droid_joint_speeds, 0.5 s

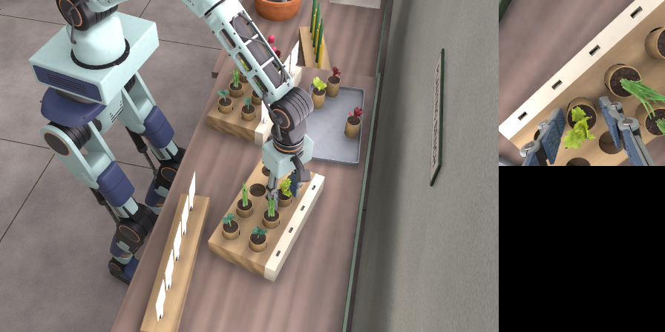R joints 13 50 -3 80 3 50 14, 600 -145 75, 0 0 -100, -50 -87 0, 52. Torso joints 397. Camera 823 -858 1091, -25 58 -77, 92 40 0

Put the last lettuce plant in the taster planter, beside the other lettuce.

[-0.01, -0.15, -0.01, -0.02, 0.00, 0.17, 0.01, 0.63, 0.000]
